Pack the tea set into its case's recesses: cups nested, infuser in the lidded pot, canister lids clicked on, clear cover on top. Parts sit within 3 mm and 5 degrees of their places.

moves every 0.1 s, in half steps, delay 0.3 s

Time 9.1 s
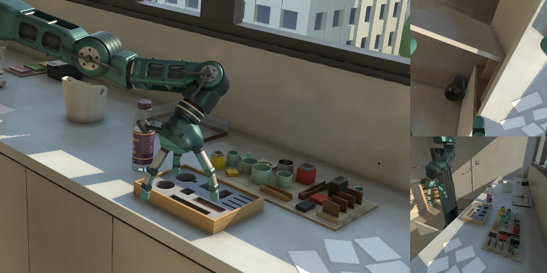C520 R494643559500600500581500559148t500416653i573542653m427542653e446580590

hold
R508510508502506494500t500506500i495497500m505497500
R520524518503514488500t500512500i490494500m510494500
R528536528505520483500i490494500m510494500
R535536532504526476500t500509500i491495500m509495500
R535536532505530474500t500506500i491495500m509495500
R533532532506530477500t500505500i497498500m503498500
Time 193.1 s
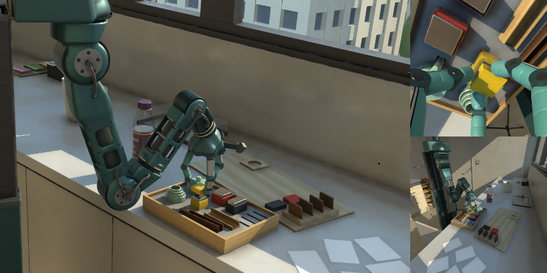C520 R511674629500600499429500430028t500485648i522513652m477513651e458664597

R500512500t500499500i487492494m513492494
R500512500t500500501i486492494m514492494
R500512500t500501500i486492493
R500512500i485492493m515492493
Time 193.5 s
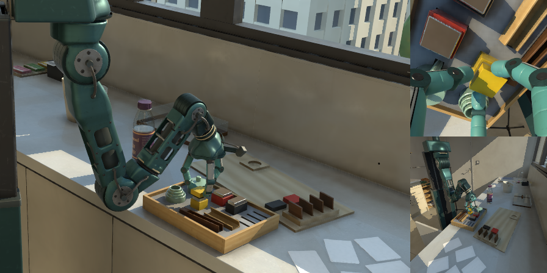C520 R511676629499600499428499431029t500484648i522513652m477513652e456665597

R500510500m514492494
Rt500499500i486492494
Ri487492494m513492494
hold
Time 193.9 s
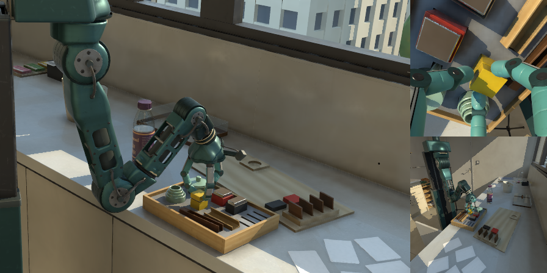C520 R511679629499600499428499431028t500485648i522513652m477513651e455665596

Rt500501500i486492494m514492494
Rt500496504i503502499m496502500
Rm497502499
Rt500495504i503502499m497502499
Ri504502499m496502499
Ri505503500m494503500
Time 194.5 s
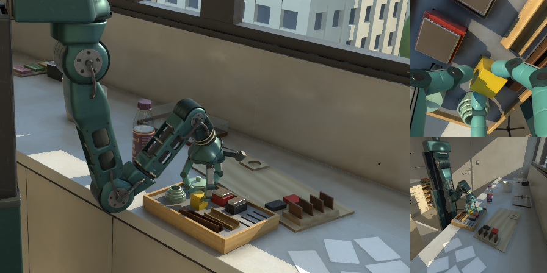C520 R511679629499600499428499431034t500481651i524514651m475514651e455665596

Rt500499500i507504501m494503501
Ri505503502m496502502
hold
hold
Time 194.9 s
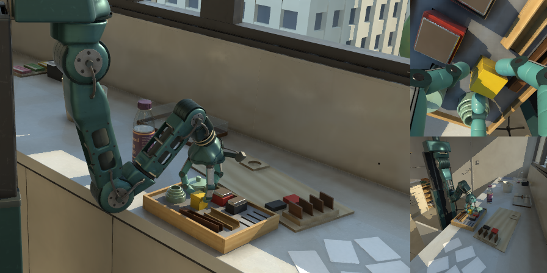C520 R511679629499600499428499431041t500479653i528516650m471517651e454666596

hold
R500482500
R499468498
R491472492
R483486485
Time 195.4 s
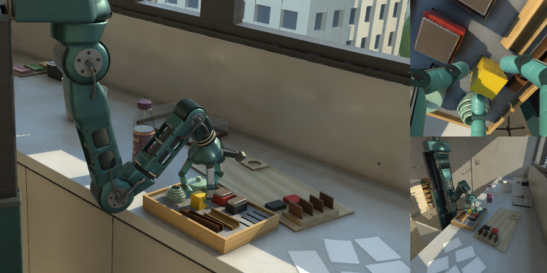C520 R511678629499600499428499431047t500478652i532519652m468518652e455665596

R484496487
hold
hold
hold
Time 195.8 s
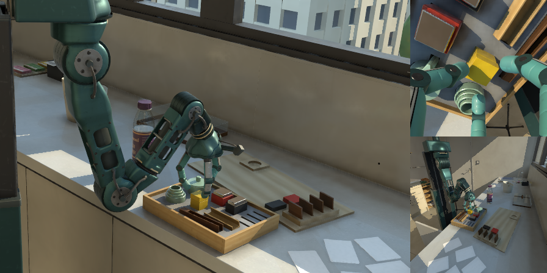C520 R508674627500600499428499431047t500478652i532519652m468518652e456665596

Rt500503500i498499500m502499500
Rt500505500i493496500m507496500
Ri490494500m510494500
Rt500505500i490494500m510494500
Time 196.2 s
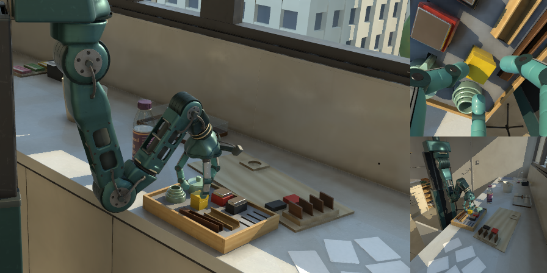C520 R508674627499600499428499431047t500479652i532518652m469518652e456665596

Rt500505500i490494500m510494500
Ri490494500m511494500
Rt500503500i490494500m510494500
Rt500503499i498499499m503498499
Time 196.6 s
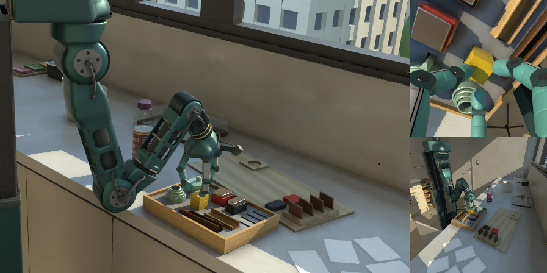C520 R508674627499600499428499431029t500484652i523513652m478513653e456665596

Rt500507497i493496496m507496496
Rt500499500i497498500m502499500
Rt500502499i495497499m505497498
Rt500505497i491495496m509495496
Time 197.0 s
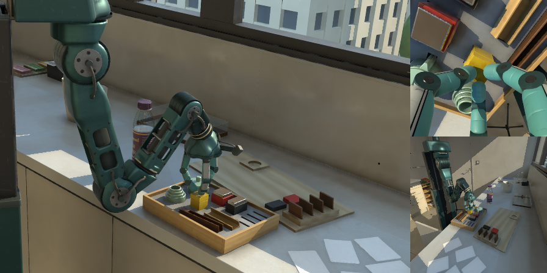C520 R508674627499600499428499431011t500489652i514508651m487507652e456665596

Rt500498501i501500501m500500501
R500504500t500499500i499500500m500500501
R500510500t500499501m499500501
R499512498t500498501i502501501m498501501
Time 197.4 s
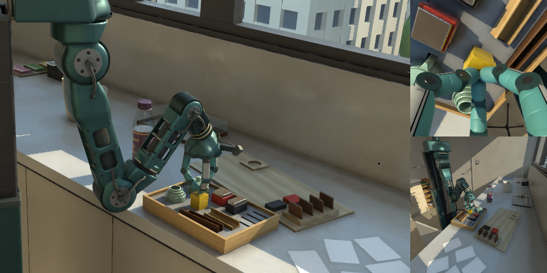C520 R508674627499600499428499431001t500492650i508505650m493504650e456665596

R499512498
R499512498
R499518498t500497502m497501502
R497522497t500496502i501501502
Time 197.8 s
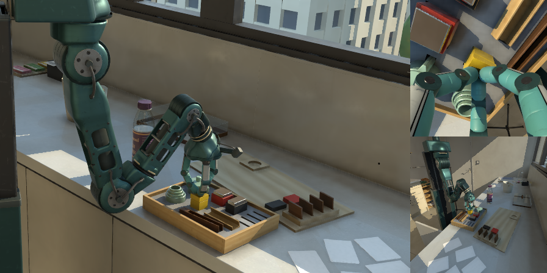C520 R508676627500600499428499431004t500490651i510506651m491505651e454666595

R497524497m497502502
R497530497t500495503m496502503
R497534497i502501503
R503502500498500501500t500494503i503501503m495503503
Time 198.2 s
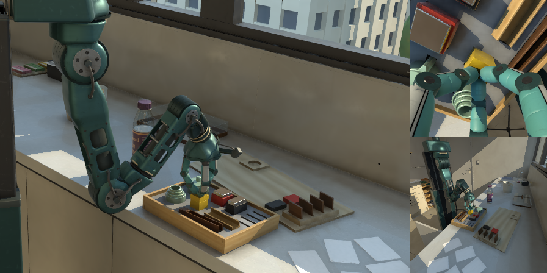C520 R508676627501600500428501431004t500490651i509505651m491505651e453666595

R503502500498500504500
Rt500495502i503502502
Rt500499501m499501501
Ri502501501
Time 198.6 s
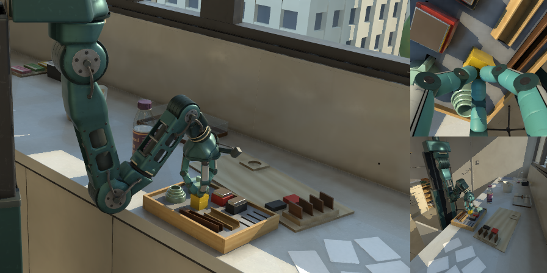C520 R508676627501600500428500431009t500486653i510506653m489506653e454666595

hold
R500498500498500501500i502501500
R500472500t500499500
R503452503t500500499i500500499m500500499
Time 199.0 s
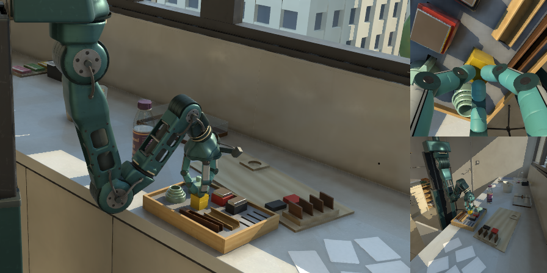C520 R508676627500600500428500431009t500487653i510506653m489506653e454666595

R503462503t500502499m501499499
hold
hold
hold
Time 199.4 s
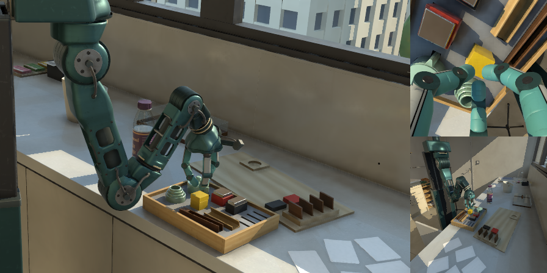C520 R509669627500600499428499431010t500486653i511507653m489507653e460664598

R523502509502502499500t500496500i503502500m497502500
R549504519502504496500t500490500i508504500m492505500
R575506529502504499500t500485500i512507500m487507500
R590508538500506503500t500483500i515509500m485509500
R598508541500506503500t500482500i517510500m483510500
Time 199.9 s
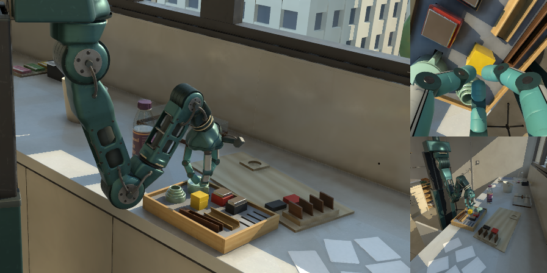C520 R512669628501600500427500431012t500486653i512507652m488507652e463663599

R601508541500506500500t500483500i516509500m484509500
R601508541499506498500
R599508543500506497500
R599508543500504497500
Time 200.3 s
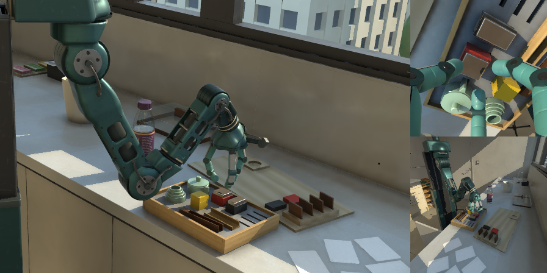C520 R530671636499600499425499434051t500465653i529517652m471517653e475657605

R601508541502504499500
R601508541502506499500
R599508543
R594506539502504496500
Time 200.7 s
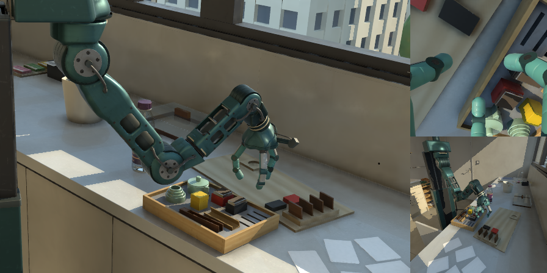C520 R551672645499600499422498437069t500457653i537521652m463521653e489646611

R584506537502504496500
R567506528
R548504520500502497500
R524502511
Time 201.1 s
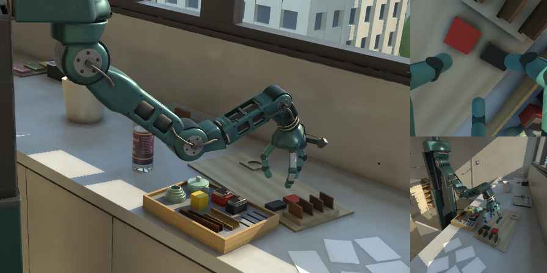C520 R569674652498600499420498440070t500457653i537521652m463522652e499635616

hold
R501500502502500499500
hold
hold
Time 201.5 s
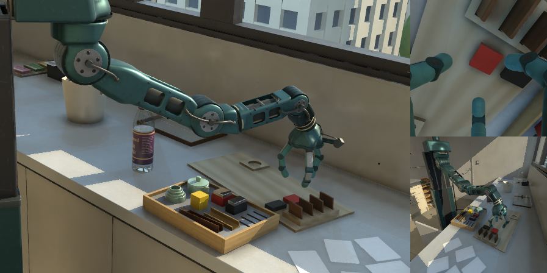C520 R580675656499600499419499441070t500457653i537521652m463522652e506622619

R500532500t500503500i498499500m502499500
R499562498t500504499i497498499m504498499
R499572498t500508498i491495498m509495498
R500560500t500502500i499499500m501499500
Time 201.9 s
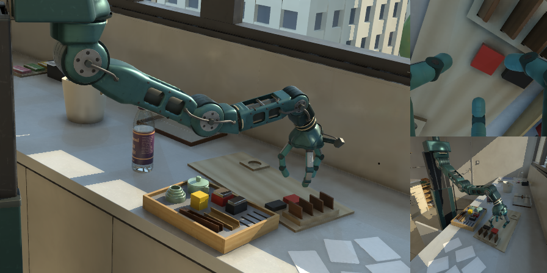C520 R580675657500600500419500441070t500457653i537521652m463522652e506622619

R500542500t500506499i494496499m506496499
R500524500t500498501i503502501m497502501
Ri502501501m498501501
R500502500
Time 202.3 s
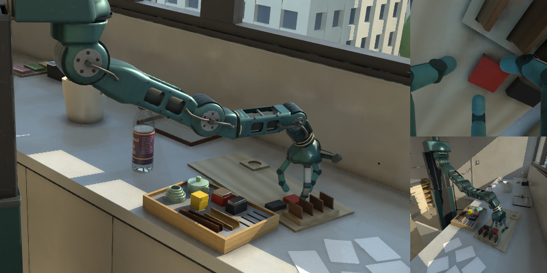C520 R580689656499600500419499441058t500462652i532519651m468519652e507621619

hold
Ri503502501
Rt500503500i499499501m503498500
Rt500505500i496498500m505497500
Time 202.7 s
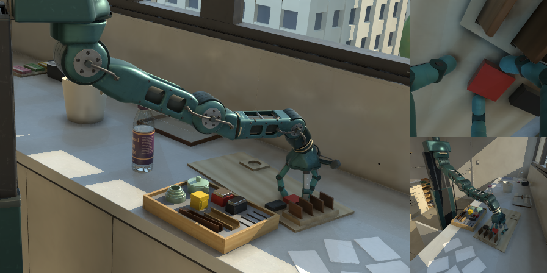C520 R580691657500600500419500441060t500461652i532519652m466519653e507620619

Rt500505500
Rt500505500i495497500m505497500
Rt500502499i498499499m502499499
Rt500505499i493496498m507496498
Rt500509497i487493495m513492495
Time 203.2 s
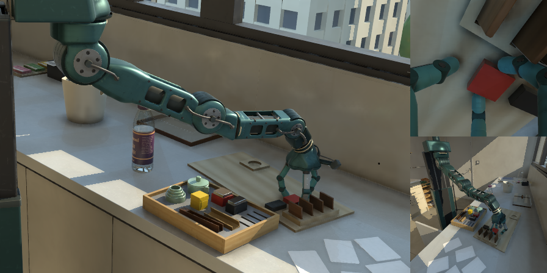C520 R580691656500600500419500441052t500466652i530517652m470517653e507620619

Rt500511496i484491493m517490493
Ri484491494
Rm515491494
Rt500501500i486492494
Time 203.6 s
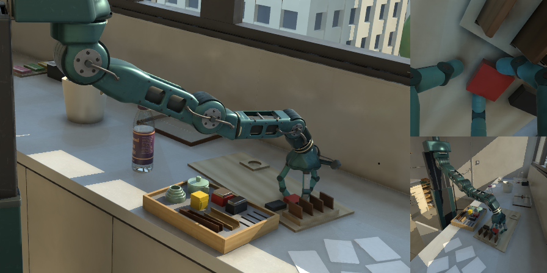C520 R580691656500600500419500441044t500473651i528516652m472516652e507620619

Rt500499501i486492495m514492495
Ri487492495
Rm513492495
Rt500498501i488493496m512493496
R500496500i489494496m511493496
R494478499m511494496
R483460495t500498500
R463460489500498500500i490494496m510494496
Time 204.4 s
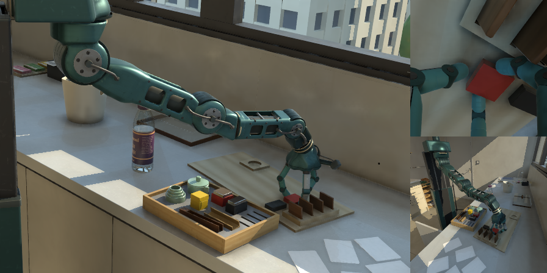C520 R580691656500600500419500441042t500477649i528516652m472516652e507620619

R445466483500496500500t500499500m511494496
R430472477500494500500t500502499i487492495m514492495
R419472473500494500500t500504499i485491495m515491494
R408474469498494501500i485491494
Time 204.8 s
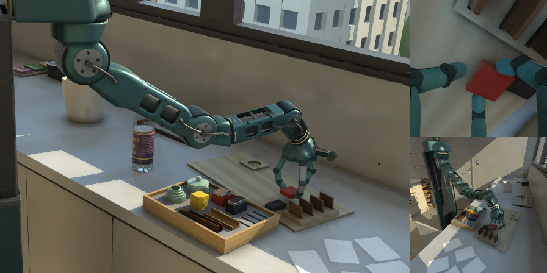C520 R573683654500600500420500440043t500475650i528516652m472516652e500633616

R405472469500492503500
R404472468500492503500t500499500i486492495m514492495
R405474469500492503500i487493496m513493496
R406478471500492503500t500491504i499499501m501499501
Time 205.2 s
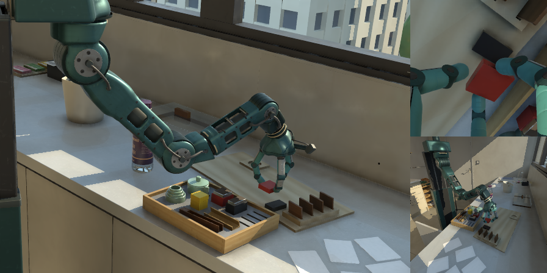C520 R555677648501600500423501436040t500479649i527516652m472516652e487648611

R413484473498492501500m502499501
R424490477497492503500i498499501
R442494483498494504500i497498500
R463496489500496503500i496498500m504498499
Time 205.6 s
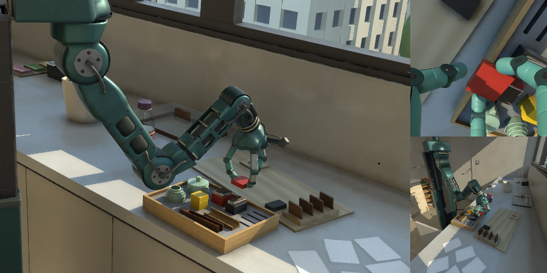C520 R538673643501600501426501433045t500474651i528516652m471517653e479654608

R483498495i495497499m504497499
R496500498m505497499
Rm505497498
Ri495497498m506497498
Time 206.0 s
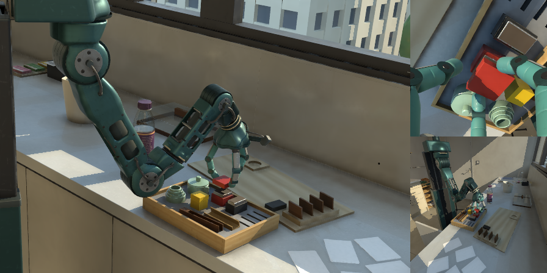C520 R527671639500600500429500430048t500470653i529517654m471517653e472658605

Ri494497498
Rm506496498
R500502500i493496498
R500506500500498500500i493496497m507496498
R500510500498498501500
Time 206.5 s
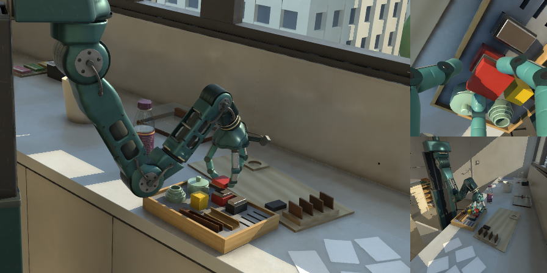C520 R527671639500600500429500430047t500470653i528516653m472516653e471659605

R500512500i493496497m507496497
R500512500i492496497m508496497
R500512500500498500500
R500512500498498501500i492495497m508495497
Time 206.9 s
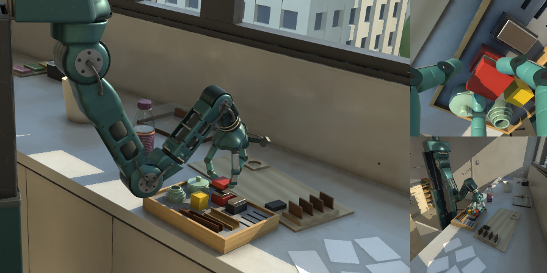C520 R527673639499600499429499429047t500470653i528516653m472516653e471659605

R499512498
R500512500i491495497m509495497
R500512500
R500512500
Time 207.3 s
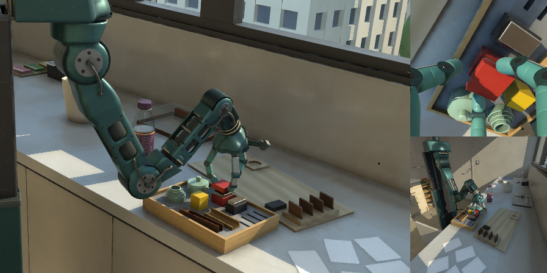C520 R527675639499600499430498429047t500470653i528516653m472516653e470659604

R500512500i490494497m510494497
R500510500
R498508501
hold
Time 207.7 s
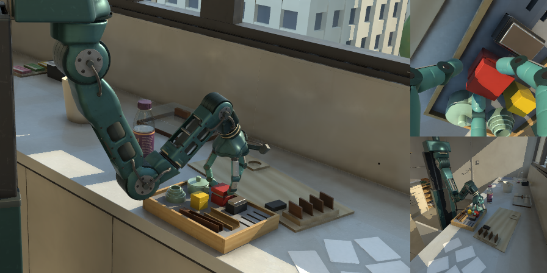C520 R527678639499600498430498428047t500470653i528516652m472516653e469660604

Ri489494497m511494497
hold
Rt500495500i500500499m499501500
Ri505503500m495503500
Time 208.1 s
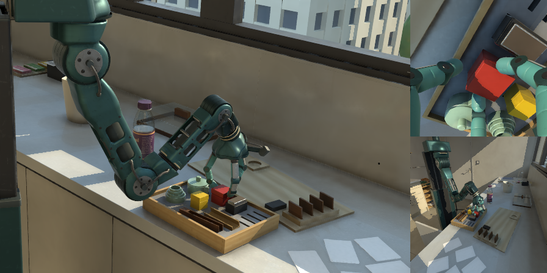C520 R527679639499600498430498429046t500470653i528516652m473516652e468660603

hold
Ri506503500m495503500
Ri506503500m494503500
hold
hold
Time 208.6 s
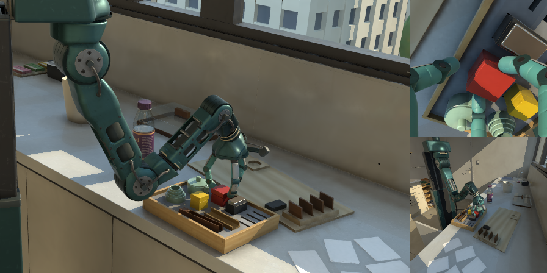C520 R527679639499600498430498428056t500465653i532518652m469518653e468660603

hold
hold
hold
R502484499
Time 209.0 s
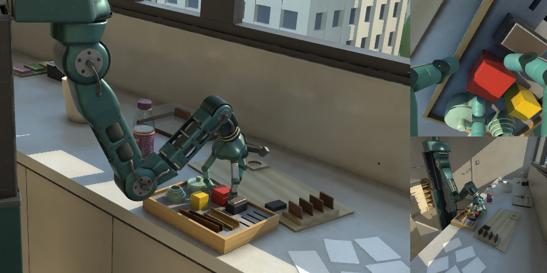C520 R526679639499600498430498428063t500465653i537521652m464521653e468660603

R500470497
R491472489
R482484481
R485496484
hold
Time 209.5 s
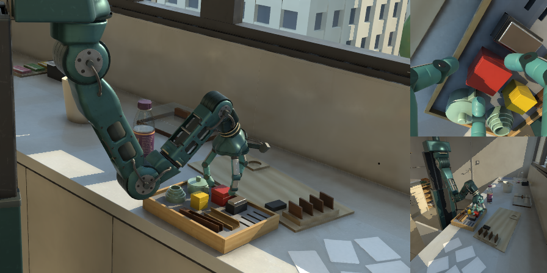C520 R526675639499600498430498428063t500465653i537521652m464521653e469660604

hold
hold
Rt500503500i498499500m503499500
Rt500509500i493496500m507496500
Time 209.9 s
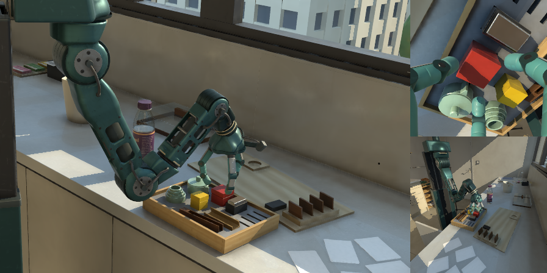C520 R524674636499600498430498429063t500465653i537521652m464521653e468660603

Rt500512500i490494500m511494500
Rt500512500i490494500m511494500
Rt500512500i490494500m511494500
Rt500512500i490494500m511494500
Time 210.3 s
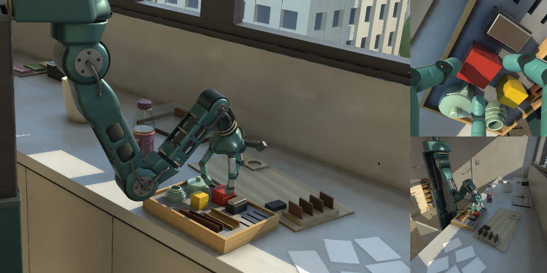C520 R524674636499600498430498429051t500472653i532518652m469518653e468660603

Rt500505500i490494500m511494500
Rt500505500i489494500m511494500
Ri490494500m505497500
Rt500502500i495497500m505497500
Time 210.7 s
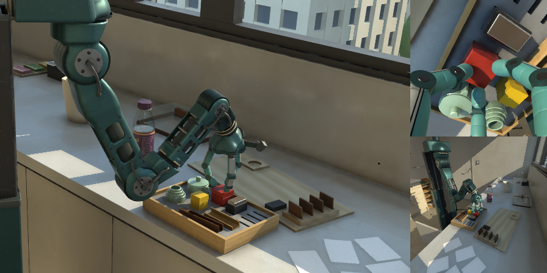C520 R524674636499600498430498429026t500485653i522513653m480512653e468660603

Rt500502499i498499499m503499499
Rt500500499i498499500
hold
R499504498t500499500
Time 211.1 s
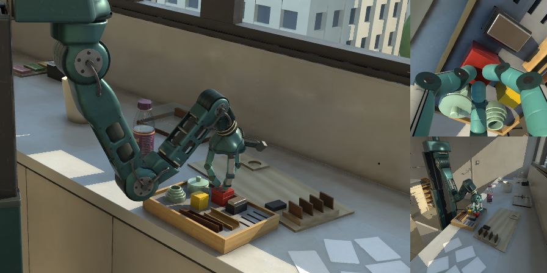C520 R524674636499600498430498429011t500488653i512507653m487507653e468660603

R499508498
R499512498
R500512500
R497516500
R497520500t500500501
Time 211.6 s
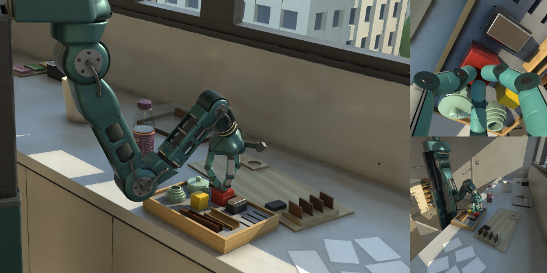C520 R524675636499600498430498428008t500488652i511506653m489506652e468661602

R497524500m500500501
R497528500i499500500m501500500
R497532500t500503499i495497498m505497498
R496536498t500506497i492495496m508495496
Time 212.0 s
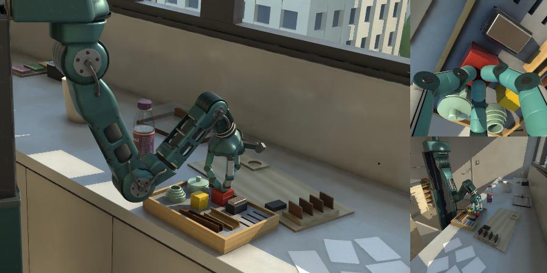C520 R524676636500600499430499428008t500488652i510506652m489506652e467661602

R503502503498500501500t500505498m507496497
R500500500498500504500i495497498
hold
hold
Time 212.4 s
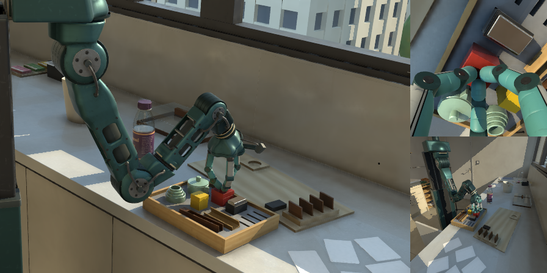C520 R524676636501600500430501429001t500490650i507504650m493504650e467661602

Rt500502499
hold
R500492500498500501500t500497502i504502502m496502502
R501466502
